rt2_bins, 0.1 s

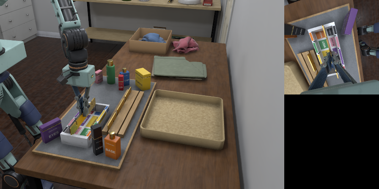R 500 -122 868, 0 0 -100, -100 5 0, 3. Camera 866 -873 1420, -16 85 -51, 98 20 2

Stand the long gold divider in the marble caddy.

0 128 128 126 128 128 128 255
